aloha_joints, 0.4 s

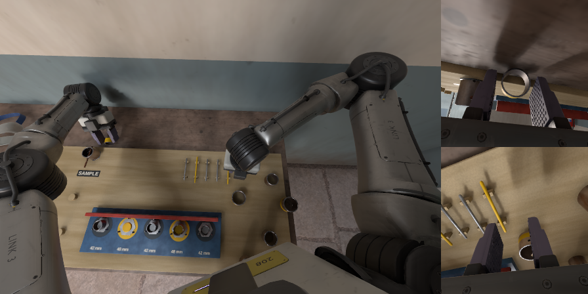R joints 88 36 -99 141 81 -85 133, 303 -112 97, 0 0 -100, -47 -88 1, 35. L joints 83 22 -112 36 109 -108 3, 597 328 28, -61 10 -79, -17 -99 0, 43. Torso joints 314. Base. Head -19 69. Camera 213 -18 587, 34 -12 -93, -33 -95 0
[1.449, 0.387, -1.958, 0.634, 1.896, -1.885, 0.049, 0.46, 1.530, 0.637, -1.729, 2.463, 1.414, -1.485, 2.329, 0.37, 0.314, 0.000, 0.000, 0.000, -0.331, 1.201]

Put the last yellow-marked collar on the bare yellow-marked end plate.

[1.440, 0.382, -1.957, 0.623, 1.892, -1.881, 0.043, 0.04, 1.530, 0.637, -1.729, 2.463, 1.414, -1.485, 2.329, 0.37, 0.314, 0.000, 0.000, 0.000, -0.331, 1.201]
